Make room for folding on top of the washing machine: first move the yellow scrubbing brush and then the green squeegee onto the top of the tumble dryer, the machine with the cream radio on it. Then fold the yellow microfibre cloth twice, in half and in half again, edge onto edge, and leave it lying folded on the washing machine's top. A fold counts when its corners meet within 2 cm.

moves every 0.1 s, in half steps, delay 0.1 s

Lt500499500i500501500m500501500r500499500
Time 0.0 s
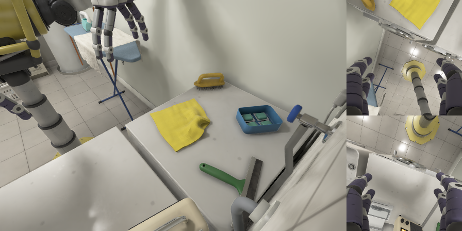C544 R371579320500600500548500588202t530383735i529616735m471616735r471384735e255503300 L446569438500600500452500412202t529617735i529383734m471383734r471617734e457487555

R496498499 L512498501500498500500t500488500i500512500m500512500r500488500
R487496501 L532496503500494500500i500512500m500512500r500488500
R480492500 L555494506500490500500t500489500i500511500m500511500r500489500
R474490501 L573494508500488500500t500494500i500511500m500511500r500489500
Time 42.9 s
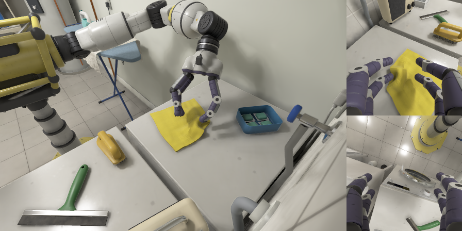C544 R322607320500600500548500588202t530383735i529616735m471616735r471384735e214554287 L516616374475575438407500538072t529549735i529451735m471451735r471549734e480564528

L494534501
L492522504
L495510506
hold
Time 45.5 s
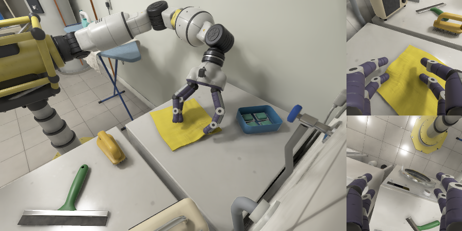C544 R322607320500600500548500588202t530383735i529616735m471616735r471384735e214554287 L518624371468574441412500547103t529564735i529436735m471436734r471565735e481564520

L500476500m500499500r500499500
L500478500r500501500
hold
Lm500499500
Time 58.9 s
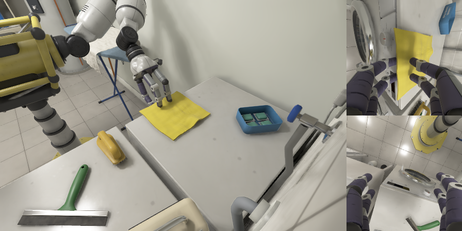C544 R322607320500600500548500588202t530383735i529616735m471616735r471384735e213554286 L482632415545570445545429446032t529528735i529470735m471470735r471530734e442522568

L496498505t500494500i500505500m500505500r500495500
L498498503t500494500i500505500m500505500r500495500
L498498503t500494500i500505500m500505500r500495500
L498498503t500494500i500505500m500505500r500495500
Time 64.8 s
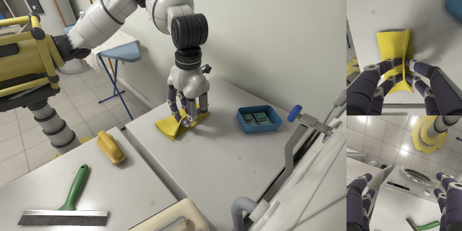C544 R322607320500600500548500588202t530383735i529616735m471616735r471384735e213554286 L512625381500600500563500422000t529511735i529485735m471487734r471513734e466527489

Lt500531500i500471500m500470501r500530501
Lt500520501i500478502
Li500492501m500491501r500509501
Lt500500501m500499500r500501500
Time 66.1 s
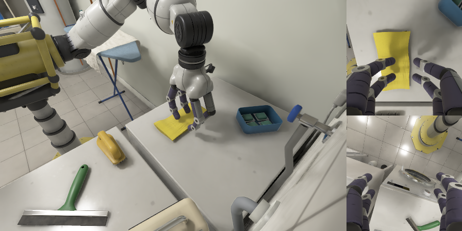C544 R322607320500600500548500588202t530383735i529616735m471616735r471384735e214554286 L514622377500600500563500422057t529541734i529459735m471459734r471541734e465527484

L498468503500514500500
L498486503500526500500
L496496505500534500500
L496496505500536500500
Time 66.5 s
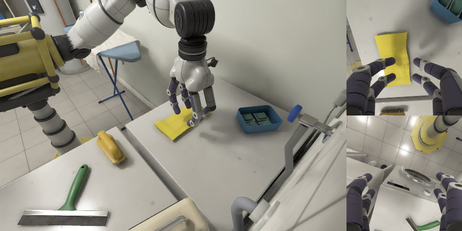C544 R322607320500600500548500588202t530383735i529616735m471616735r471384735e213554286 L514616378500600500554500416057t529541734i529459735m471459734r471541734e464526485

L495494506500536500500
L495494506500536500500e508510513
L495496506500536500500e508510513
L495498506500534500500e506508512
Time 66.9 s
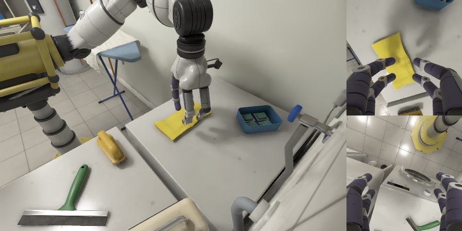C544 R322607320500600500548500588202t530383735i529616735m471616735r471384735e213554286 L513615379500600500528500404057t529541734i529459735m471459734r471541734e466527487

L493496507500534500500
L494496508500536500500
L494496508500536500500
L494498508500536500500
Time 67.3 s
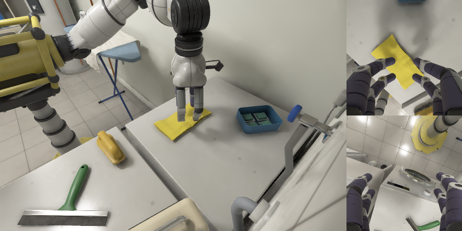C544 R322607320500600500548500588202t530383735i529616735m471616735r471384735e213554286 L512614381500600500500500400057t529541734i529459735m471459734r471541734e467529490

L494498508502536501500
L494498508502536501500
L495498506500534500500
L494496508500534500500e508512513
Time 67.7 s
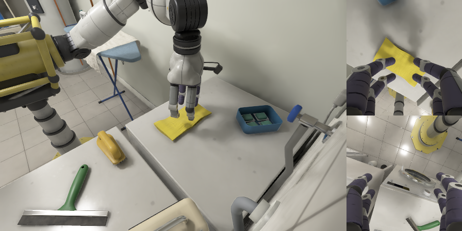C544 R322607320500600500548500588202t530383735i529616735m471616735r471384735e213554286 L510613383500600500471500404057t529541734i529459735m471459734r471541734e468530493

L493496507500536500500
L493498507500536500500
L494498508502534501500
L494496508502534501500
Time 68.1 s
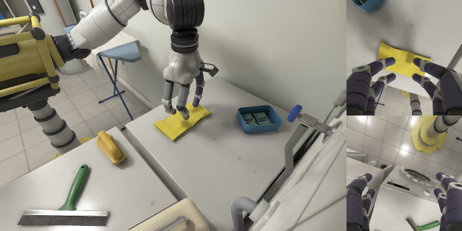C544 R322607320500600500548500588202t530383735i529616735m471616735r471384735e213554286 L509613384501600500446500416057t529541734i529459735m471459734r471541734e469531496

L495498506499530502500
L495498506499524502500
L496498505500516500500
L499500502502510501500
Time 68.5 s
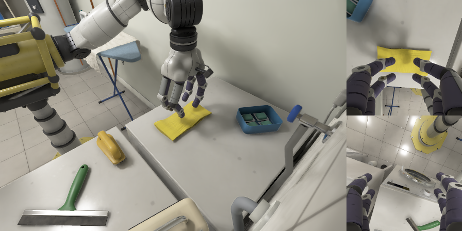C544 R322607320500600500548500588202t530383735i529616735m471616735r471384735e213554286 L508612386500600499428499431057t529541734i529459735m471459734r471541734e470533498

L500500500502506501500
hold
L499500502500502500500
hold
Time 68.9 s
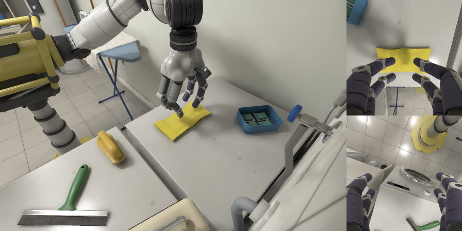C544 R322607320500600500548500588202t530383735i529616735m471616735r471384735e213554286 L508612386500600500424500435057t529541734i529459735m471459734r471541734e470533498

hold
L500502500t500502500i500499500m500499500r500502500
L500514500t500503500i500497500m500497500r500503500
L503530500
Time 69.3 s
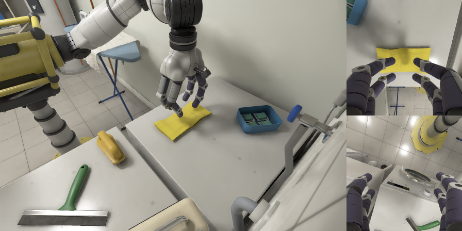C544 R322607320500600500548500588202t530383735i529616735m471616735r471384735e214554286 L507612386500600500423500436057t529541734i529459735m471459734r471541734e470533498

L503546500i500498500m500498500e512522504
L503552500
L500546500
L500536500
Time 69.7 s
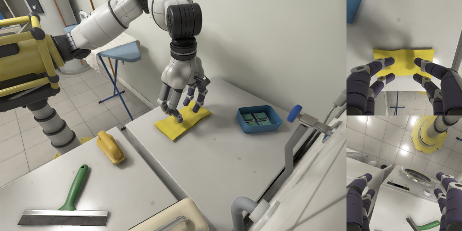C544 R322607320500600500548500588202t530383735i529616735m471616735r471384735e213554286 L508621386500600500424500436062t529544734i529456735m471456734r471544734e472536498

L500526500
L500522500
L500512500500498500500
L499504502500494500500
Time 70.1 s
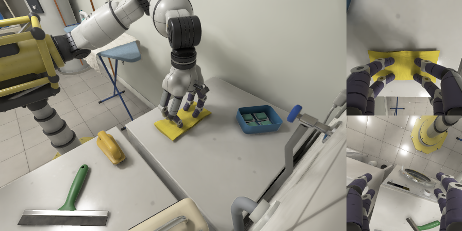C544 R322607320500600500548500588202t530383735i529616735m471616735r471384735e213554286 L508627386500600500424500436062t529544734i529456735m471456734r471544734e473538498

L498504503500488500500
L496504505500484500500
L495502506500480500500
L495504506500476500500
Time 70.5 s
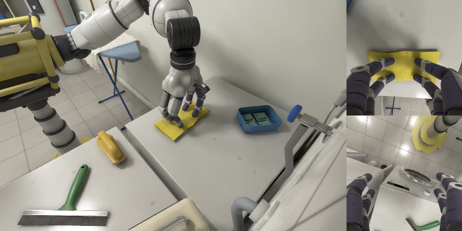C544 R322607320500600500548500588202t530383735i529616735m471616735r471384735e213554286 L507628387500600500429500430062t529544734i529457734m471456734r471543734e472537499

L494504508500472500500t501500500
L493502510499468502500e501500513
L493504510499466502500r500501501e501502513
L495504511502466501500e499498509
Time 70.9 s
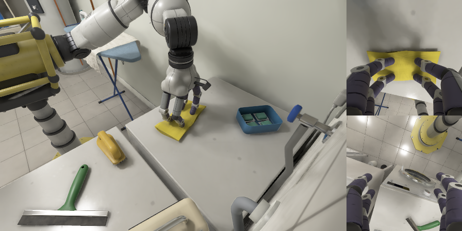C544 R322607320500600500548500588202t530383735i529616735m471616735r471384735e213554286 L506627388500600500446500416062t530544734i529457734m471456734r471543734e472536501

L493502510502464501500i500499501
L493504510500464500500t500499501
L493504510500464500500t499499501
L493504510500464503500i500498500r500501500
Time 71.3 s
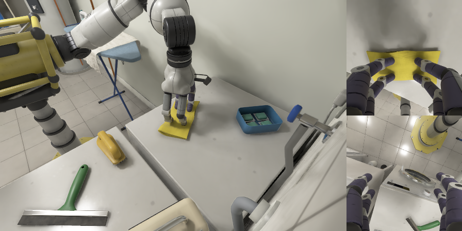C544 R322607320500600500548500588202t530383735i529616735m471616735r471384735e213554286 L505628390501600500470500405062t530544735i529457735m471456734r471544735e471535503

L492504511500464503500m500500501
L492504511500466500500
L490504510500466500500t500500499
L491504509502466501500r500501500
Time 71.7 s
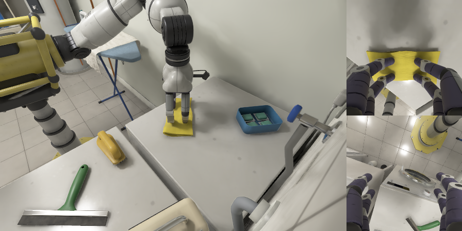C544 R322607320500600500548500588202t530383735i529616735m471616735r471384735e213554286 L503628392500600499496499400062t529544735i529456734m471456735r471544735e470533505

L493504510502464501500e498498506
L493504510502464501500
L493504510499466502500
L493502510499464502500m500499500
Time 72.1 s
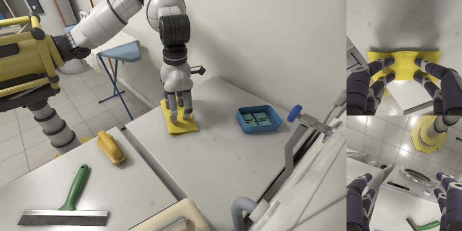C544 R322607320500600500548500588202t530383735i529616735m471616735r471384735e213555286 L501628394500600500523500403062t529544734i529456734m471457735r471545735e469531507

L492504511500464500500
L493504510502466501500
L493502507502470501500t501500500
L494504508500472500500m500499500r500499500
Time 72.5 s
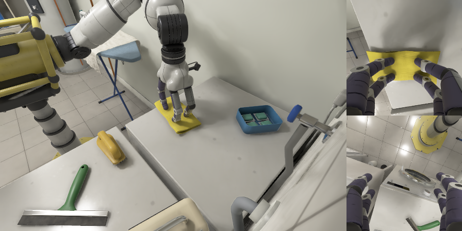C544 R322607320500600500548500588202t530383735i529616735m471616735r471384735e213554286 L500627396500600500548500412062t529544734i529456734m471456735r471545735e468529509

L495504506500476500500
L496504505500482500500
L496504505502488501500i500499501
L496502505500492503500
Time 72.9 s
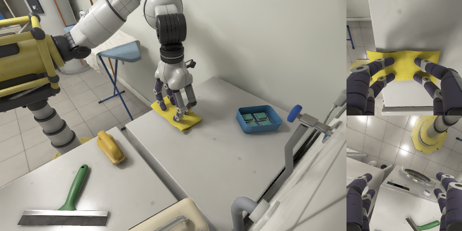C544 R322607320500600500548500588202t530383735i529616735m471616735r471384735e213554286 L499628397501600500563499422062t530544734i529456734m471456735r471544735e466527510

L498504503499494502500
L499504502500494500500t499499500m500500499
hold
hold
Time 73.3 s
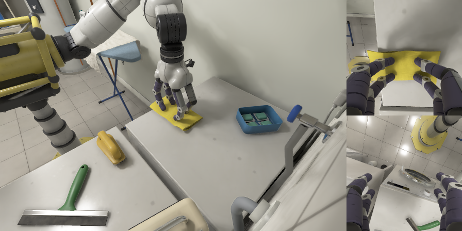C544 R322607320500600500548500588202t530383735i529616735m471616735r471384735e214554286 L498627398500600500567500426062t530544734i529457735m471456735r471544735e466527510

Li500498500
hold
Lm500500501
Lt500500501
L497504498500504500500
L495504494500508500500t500501500
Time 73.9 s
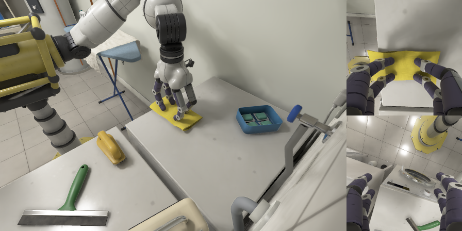C544 R322607320500600500548500588202t530383735i529616735m471616735r471384735e214554286 L498627398500600500567500426062t529543735i529456735m471456734r471544735e466526510

L493504493500508500500
L495502494500506500500
L496488495499504502500e503504500
L498474499e500500503
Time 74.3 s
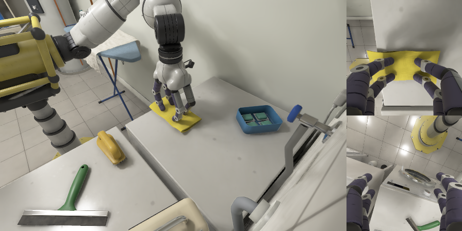C544 R322607320500600500548500588202t530383735i529616735m471616735r471384735e214554286 L497627396500600500563500422063t529544735i529455735m471456735r471544735e466526509

L500470500i500501500e496494502
L498472499500500500500e496492499
L500484500
hold
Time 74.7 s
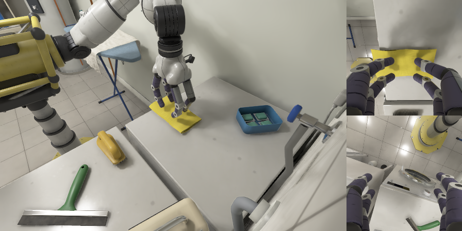C544 R322607320500600500548500588202t530383735i529616735m471616735r471384735e214554286 L497621396500600500563500422063t529544735i529455735m471456735r471544735e466526510

L500500500
hold
hold
Le486478492
Le473458486
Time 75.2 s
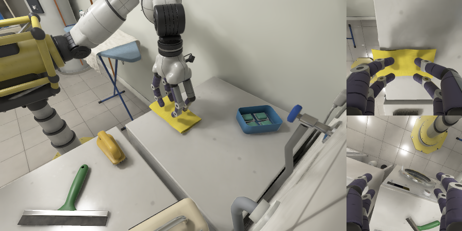C544 R322607320500600500548500588202t530383735i529616735m471616735r471384735e213554286 L497621396500600500563500422063t529544735i529456735m471456735r471544735e465525510

Le469452482
Le465452480
Le464454479
Le462454477
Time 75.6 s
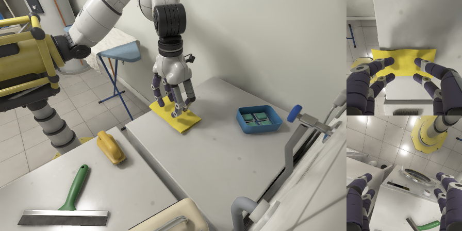C544 R322607320500600500548500588202t530383735i529616735m471616735r471384735e213554286 L497621396499600500563500422063t529544735i529456735m471456735r471544735e459516506

Le462454475
Le466462475
hold
hold
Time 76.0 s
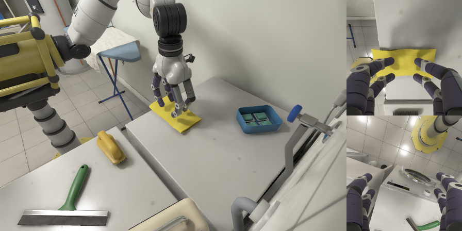C544 R322607320500600500548500588202t530383735i529616735m471616735r471384735e214554286 L497621396500600500562500422063t529544735i529456735m471456735r471544735e451507501

hold
hold
hold
L494500508496500495500t500495500i500505500m500505500r500495500
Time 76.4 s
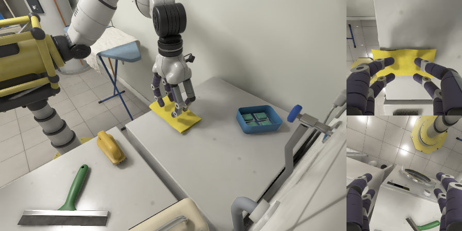C544 R322607320500600500548500588202t530383735i529616735m471616735r471384735e214554286 L497621396500600500563500422063t529544735i529456735m471456735r471544735e451506500

L488498516491500491500e501500557
L479496529484500488500t500499500i500501500m500501500r500499500e506510601
L473498537477500484500t500495499i500508498m500508498r500492498e505520630
L467498543474500481500t500499500i500502500m500501500r500499500e503532643
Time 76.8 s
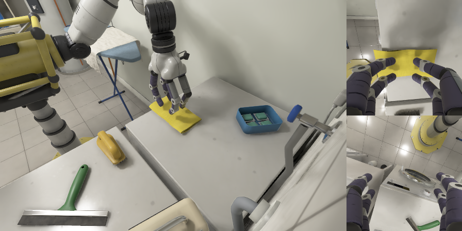C544 R322607320500600500548500588202t530383735i529616735m471616735r471384735e213554286 L494621400508599491562489423056t529541735i529459735m471460735r471540735e451506512

L465496541474500481500t500494499i500508499m500507499r500493499e501542642
L466498540476500482500t500501501i500498501m500498501r500502501e493540626
L469498539477498484500e480530609
L470498538480498483500e472524596
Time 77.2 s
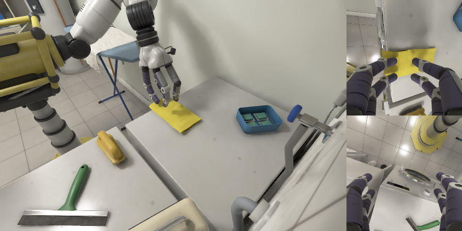C544 R322607320500600500548500588202t530383735i529616735m471616735r471384735e213555286 L488620408523593472559463428048t529537734i529464734m471464734r471536734e450513542

L471500536482500484500t500501500e475528588
L473502534481500486500r500501500e484544587
L474502533481500486500e482546583
L475504531482500484500e474536573
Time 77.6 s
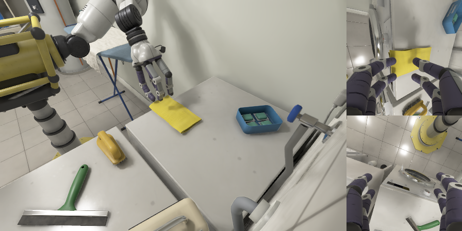C544 R322607320500600500548500588202t530383735i529616735m471616735r471384735e213554286 L482619415535583457553444436052t529539735i529462735m471462735r471538734e444521564

L478512526483500485500e475528558
L481522523488500489500e483522540
L487536515494500495500e499522519
L494548505
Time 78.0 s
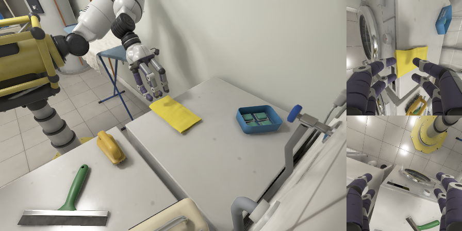C544 R322607320500600500548500588202t530383735i529616735m471616735r471384735e213554286 L478622420543573447546432444052t529539735i529462735m471462735r471539734e439529578

L504548498
L510540493503498500500
L515526483501498498500
L518510479498500499500e526518482
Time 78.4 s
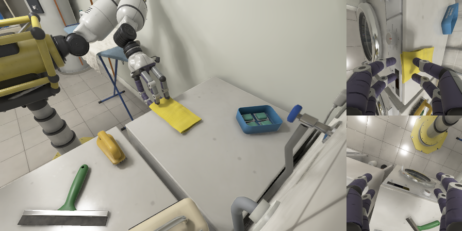C544 R322607320500600500548500588202t530383735i529616735m471616735r471384735e213554286 L479632419544572447546431444052t529539735i529462735m471462735r471539734e445535577

L519500477497500498500e521514485
L518496479
L515498483498500499500
hold
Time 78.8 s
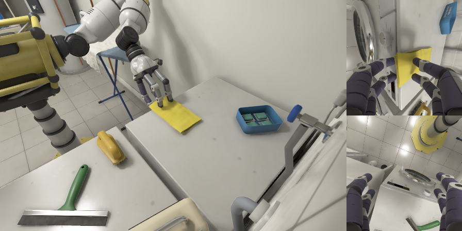C544 R322607320500600500548500588202t530383735i529616735m471616735r471384735e214554286 L483632414545571446546430445052t529539735i529462735m471462735r471539734e450539573

hold
hold
hold
L498498503t500495500i500505500m500505500r500495500
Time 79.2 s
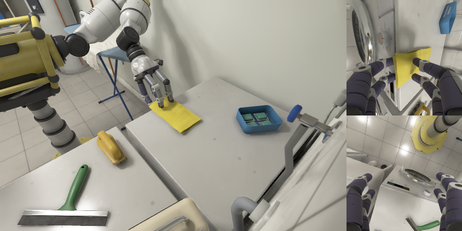C544 R322607320500600500548500588202t530383735i529616735m471616735r471384735e213554286 L483632414545571446545430445052t529539735i529462735m471462735r471539734e451540573

L495496504
L495494504t500495500i500505500m500505500r500495500
L496496505t500495500i500505500m500505500r500495500
L496496505t500495500i500505500m500505500r500495500
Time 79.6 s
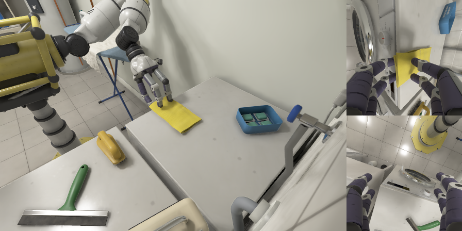C544 R322607320500600500548500588202t530383735i529616735m471616735r471384735e213554286 L483631415545571445545429446042t529533735i529466735m471467735r471534734e450539574

L496498505t500495500i500505500m500505500r500495500
L496498505t500495500i500505500m500505500r500495500
L496498505t500495500i500505500m500505500r500495500
L496496505t500495500i500505500m500505500r500495500
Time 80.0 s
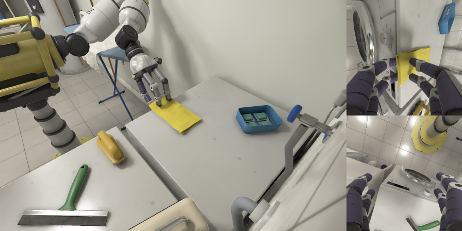C544 R322607320500600500548500588202t530383735i529616735m471616735r471384735e213554286 L482630416545571445545429446029t529527735i529472735m471472735r471528734e449538575

L498498503t500495500i500505500m500505500r500495500
L498498503t500495500i500505500m500505500r500495500
L498498503t500495500i500505500m500505500r500495500
L495496504t500495500i500505500m500505500r500495500
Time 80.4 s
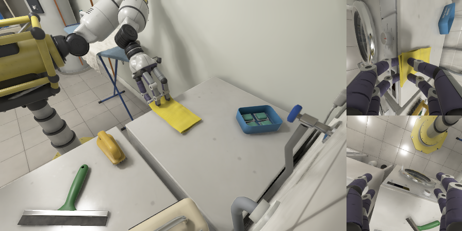C544 R322607320500600500548500588202t530383735i529616735m471616735r471384735e213554286 L481630417545571445545429446017t529521735i529478735m471478735r471522734e448538576

L496496505t500495500i500505500m500505500r500495500
Lt500495500i500505500m500505500r500495500
L499498502t500495500i500505500m500505500r500495500
Lt500494500i500506500m500505500r500495500
